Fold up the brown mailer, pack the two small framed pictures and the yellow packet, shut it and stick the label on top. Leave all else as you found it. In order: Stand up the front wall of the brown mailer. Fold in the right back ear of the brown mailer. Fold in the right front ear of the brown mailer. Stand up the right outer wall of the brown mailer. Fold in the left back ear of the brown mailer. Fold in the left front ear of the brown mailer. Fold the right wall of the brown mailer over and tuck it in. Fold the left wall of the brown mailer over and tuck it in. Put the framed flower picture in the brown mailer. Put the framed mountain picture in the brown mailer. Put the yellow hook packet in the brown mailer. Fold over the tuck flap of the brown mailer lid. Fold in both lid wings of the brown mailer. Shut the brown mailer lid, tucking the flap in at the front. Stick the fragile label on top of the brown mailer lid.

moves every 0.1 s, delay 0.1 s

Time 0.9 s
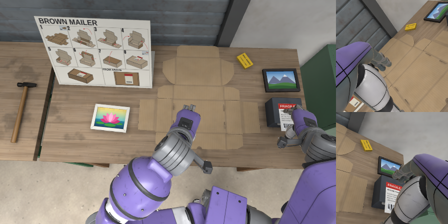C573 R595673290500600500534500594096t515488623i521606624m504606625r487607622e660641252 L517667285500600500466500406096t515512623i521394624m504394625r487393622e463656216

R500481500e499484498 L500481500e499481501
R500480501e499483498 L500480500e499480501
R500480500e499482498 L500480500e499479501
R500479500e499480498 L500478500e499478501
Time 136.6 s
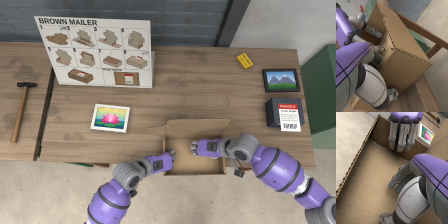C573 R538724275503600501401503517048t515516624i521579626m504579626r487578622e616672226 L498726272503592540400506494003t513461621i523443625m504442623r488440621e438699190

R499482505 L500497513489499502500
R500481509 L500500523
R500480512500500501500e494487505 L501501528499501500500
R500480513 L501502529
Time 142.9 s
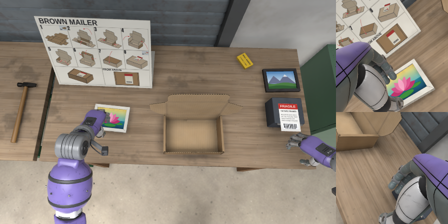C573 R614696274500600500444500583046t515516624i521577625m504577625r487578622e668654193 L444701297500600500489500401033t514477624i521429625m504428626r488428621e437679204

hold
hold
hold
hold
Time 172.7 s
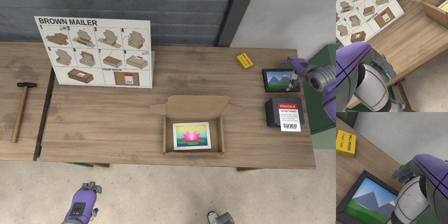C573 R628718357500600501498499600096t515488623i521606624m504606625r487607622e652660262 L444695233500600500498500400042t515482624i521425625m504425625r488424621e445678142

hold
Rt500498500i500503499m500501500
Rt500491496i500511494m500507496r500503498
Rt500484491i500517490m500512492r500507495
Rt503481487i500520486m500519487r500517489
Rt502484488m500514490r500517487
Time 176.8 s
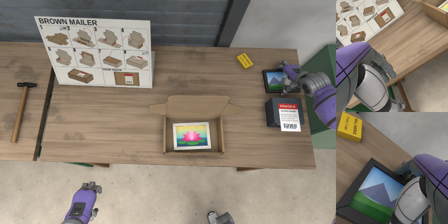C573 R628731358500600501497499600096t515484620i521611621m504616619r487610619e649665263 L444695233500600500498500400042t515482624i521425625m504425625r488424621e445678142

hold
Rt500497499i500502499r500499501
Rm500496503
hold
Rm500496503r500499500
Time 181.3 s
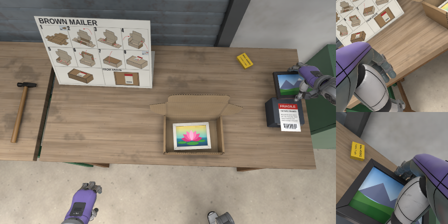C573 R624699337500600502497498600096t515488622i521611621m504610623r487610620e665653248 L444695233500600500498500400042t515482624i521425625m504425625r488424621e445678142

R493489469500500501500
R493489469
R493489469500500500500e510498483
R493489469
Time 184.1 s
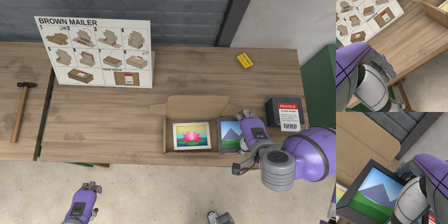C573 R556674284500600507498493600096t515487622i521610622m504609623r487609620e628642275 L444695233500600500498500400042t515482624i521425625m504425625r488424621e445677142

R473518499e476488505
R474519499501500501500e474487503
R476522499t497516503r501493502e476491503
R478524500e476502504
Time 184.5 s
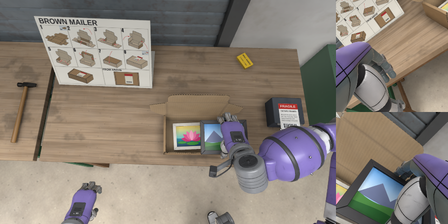C573 R544681283500600508499492600096t515486622i521610622m504609623r487609620e616635277 L444695233499600500498500400042t515482624i521425625m504425625r488424621e445677142

R479524501e475508504
R479523501501500500500
R482520500t498517503i500490503m500495501
R484518500
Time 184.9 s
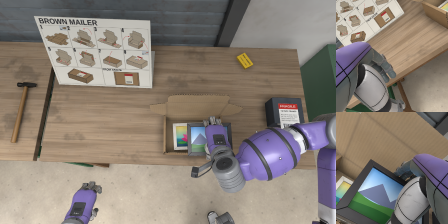C573 R535692283500600509499491600096t515486622i521609622m504609623r487608620e605637279 L444695233500600500498500400042t515482624i521425625m504425625r488424621e445678142

R486516500
R488513500501500501500
R491509500
R494507500
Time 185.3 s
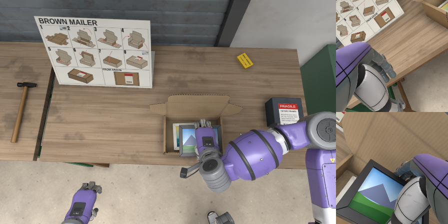C573 R528699283500599510499490599096t515486622i521609622m504609623r487609620e598641280 L444695233500600500498500400042t515482624i521425625m504425625r488424621e445678142

hold
R499500500r500492503
hold
hold
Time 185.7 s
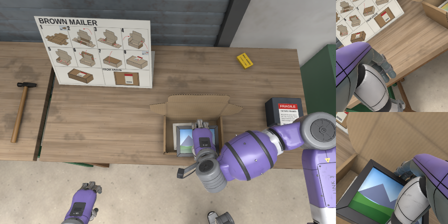C573 R527701283500599510499490599096t515486622i521609622m504609623r487609621e597643280 L444695233500600500498500400042t515482624i521425625m504425625r488424621e445678142

R500501503501500500500t499516503r500490503
R499503507503500500500
R498505510504500500500
R498506512505500500500e495500499
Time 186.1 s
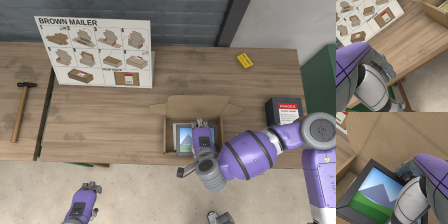C573 R526702285499599512499488599096t515486622i521609622m504609623r487608621e597643280 L444695233500600500498500400042t515482624i521425625m504425625r488424621e445678142

R498508515506501500500
R497509516507501500500
R498516511
R499522506500500500500
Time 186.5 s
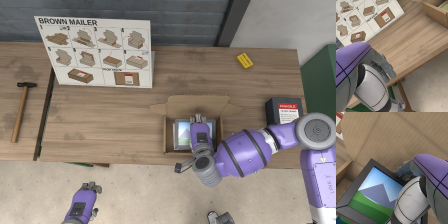C573 R525705292500598521500479598096t516486622i521609622m504609623r487608622e595644280 L444695233500600500498500400042t515482624i521425625m504425625r488424621e445678142

R499524503498500500500
R500524501498500500500t496516503r501491502e497511500
R500521500498500500500e498507500
R500518500498500501500
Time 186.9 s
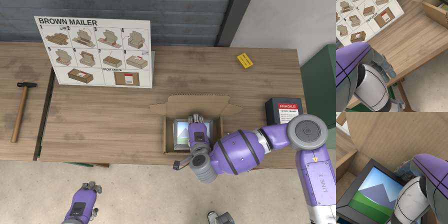C573 R525716293500598520500480598096t516486622i521609622m504609623r487608622e594650280 L444695233500600500498500400042t515482624i521425625m504425625r488424621e445678142

R500515500498500501500
R500511500
R501510500498500500500
R500508501498500500500
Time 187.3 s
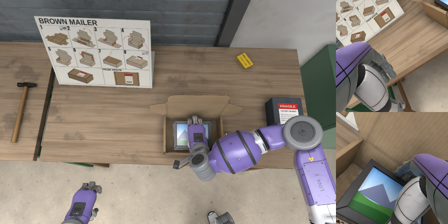C573 R525723293499599517500483599096t515486622i521609622m504609623r487608621e593654280 L444695233500600500498500400042t515482624i521425625m504425625r488424621e445677142

R500505501497500500500
R500505501496500500500
R500505501496500500500
R501505501497500499500
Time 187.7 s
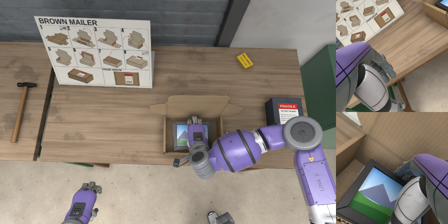C573 R525724293499599512500488599096t514485622i521609622m504608623r487608621e594655280 L444695233500600500498500400042t515482624i521425625m504425625r488424621e445677142

R501505501498500499500
Rt499517503
hold
hold
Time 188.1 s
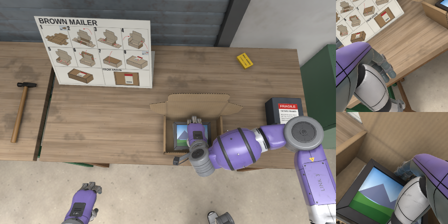C573 R525725293500600509500491600096t514486622i521609622m504609623r487608621e595655280 L444695233500600500498500400042t515482624i521425625m504425625r488424621e445677142

Rt500511502i500493502m500498500r501492502
R500503500t500507501i501496501m500499500r501494502
R500501500501500500500t500505501i501497501m499500500r501495501
R500499500503500500500t500502500i501498501r500495501
R500497500504500500500t499501500i500499501r500496501
R500496500504500500500t499501500i500499500m500501500r500497501
R500494500503500500500t499500500i500499500
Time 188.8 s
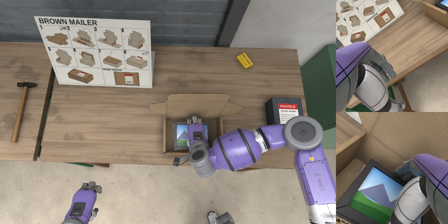C573 R525725293499599511500489599096t516485621i522610622m503609623r487608621e595655280 L444695233500600500498500400042t515482624i521425625m504425625r488424621e445678142

R500493499503500500500i500500499r501498501
R500491499503500499500t499500500m500501499
R500492499503500499500i499500500m501501499r500498500
R500495500t500501500m501500500
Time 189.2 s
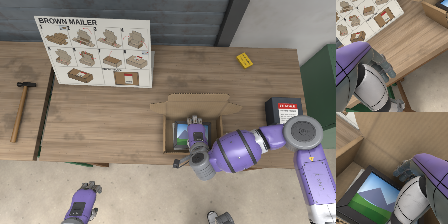C573 R525722293500599516500484599096t515485621i522610621m503610623r488607622e594654280 L444695233500600500498500400042t515482624i521425625m504425625r488424621e445677142

hold
Rt500504502i500498501m500496502r500498500
Rt500503502i500497502m500495502
Rm500495502
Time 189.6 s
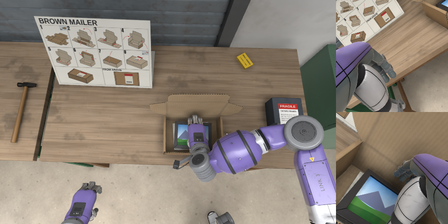C573 R525720293500598517500483598096t515486622i521610621m504610623r487606621e594653280 L444695233500600500498500400042t515482624i521425625m504425625r488424621e445677142

R500500500t500503501i500497502m500496501
Ri500496502
Rt500501500i501500500m500499500
R500499500t500502501i501500500m500499500r500499500
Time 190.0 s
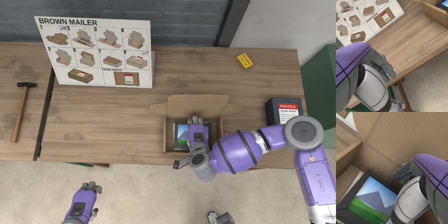C573 R525720293500598517500483598096t515489623i521606624m504604625r487604622e594653280 L444695233500600500498500400042t515482624i521425625m504425625r488424621e445677142

R500488500501500500500t500503501i500497501m500499500
R500473499502500500500r500499500
R500466495m500499500
R501465490e502478499
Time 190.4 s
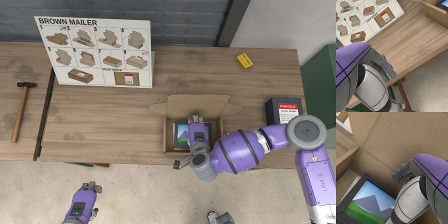C573 R525714293500598519500481598096t515491624i521604625m504603625r487603622e595651280 L444695233500600500498500400042t515482624i521425625m504425625r488424621e445678142

R507470481496497500500
R515480473491493499500
R523489479492486498500
R528493490496479498500
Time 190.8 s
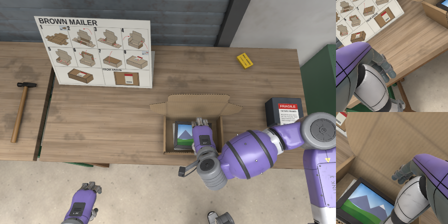C573 R528702285499599513495487599096t515492624i521602625m504603625r487603622e599643280 L444695233500600500498500400042t515482624i521425625m504425625r488424621e445677142

R532496497498476498500
R533497499498476499500e563499486
R533498498498475499500
R532497498498475499500
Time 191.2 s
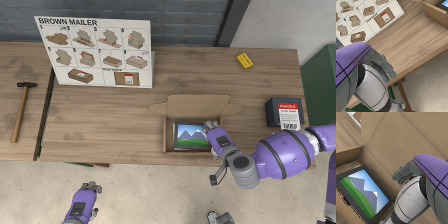C573 R541700282498600508461492592096t515492624i521602625m504603625r487603622e624642277 L444695233500600500498500400042t515482624i521425625m504425625r488424621e445678142

R532497499498476498500
R532497500499476498500
R531497500499476499500
R531497499499476499500
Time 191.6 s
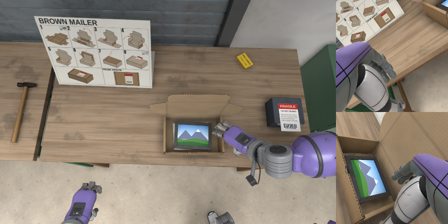C573 R556698282498600506430495571096t515492624i521602625m504603625r487603622e650646264 L444695233500600500498500400042t515482624i521425625m504425625r488424621e445678142

R533497499499476499500
R532497500498476498500
R532497500498475498500
R532497500499475499500
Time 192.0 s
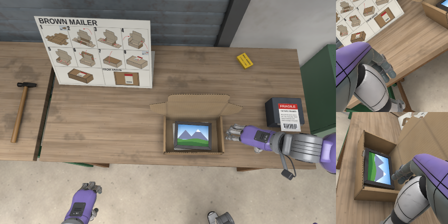C573 R570697281498600503409497542096t515492624i521602625m504603625r487603622e664651249 L444695233500600500498500400042t515482624i521425625m504425625r488424621e445678142

R532498499499475499500
R532498499499475498500
R532497499499475497500
R531497499498476498500
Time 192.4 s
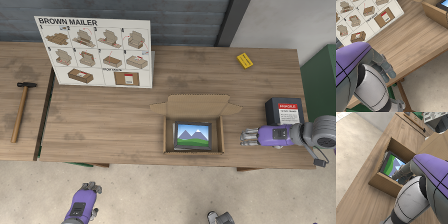C573 R584696281498600502400498506096t515492624i521602625m504603625r487603622e670653241 L444695233500600500498500400042t515482624i521425625m504425625r488424621e445678142

R521498499498483499500
R508500500499493499500
R502501500500498498500
hold
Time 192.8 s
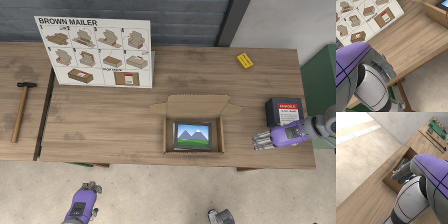C573 R593695280498600500402498482096t515492624i521602625m504603625r487603622e671654240 L444695233500600500498500400042t515482624i521425625m504425625r488424621e445678142

hold
B506496500
B519489500
B531481500
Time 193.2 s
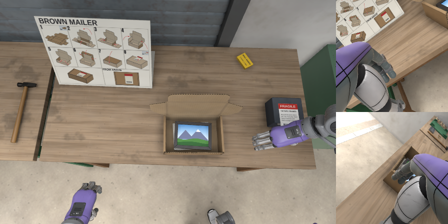C573 R593694281500600500402500481096t515492624i521602625m504603625r487603622e670654241 L444695233500600500498500400042t515482624i521425625m504425625r488424621e445678143

B535478500
B531481500
B520488500
hold
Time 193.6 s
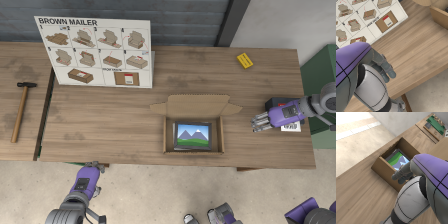C573 R594695299500600500402500481096t515492624i521602625m504603625r487603622e671654257 L445695251500600499498499400042t515482624i521425625m504425625r488424621e446678159

hold
hold
hold
hold
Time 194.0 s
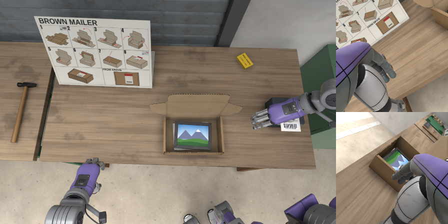C573 R593695299500600500402500481096t515492624i521602625m504603625r487603622e671654259 L445695251500600500498500400042t515482624i521425625m504425625r488424621e446678161

hold
hold
R499506522500510500500
R498512546500520500500
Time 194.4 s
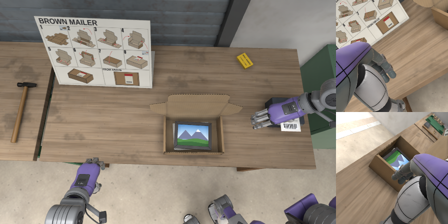C573 R593695299500600500402500481096t515492624i521602625m504603625r487603622e671654259 L445695252500600500498500400042t515482624i521425625m504425625r488424621e446678161

R497514555500523500500
R497514554500523500500
R497514553501523500500
R497514555501524500500
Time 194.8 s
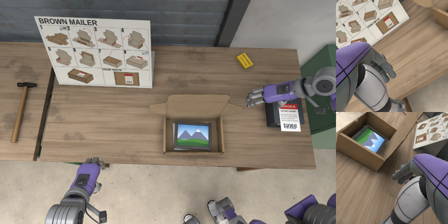C573 R592700321500600499401500513096t515492624i521602625m504603625r487603622e666652267 L445695252500600500498500400042t515482624i521425625m504425625r488424621e446678161

R498514555501524500500
R497514555501524500500e479496523
R497514555501524500500e475495524
R497513555502524500500
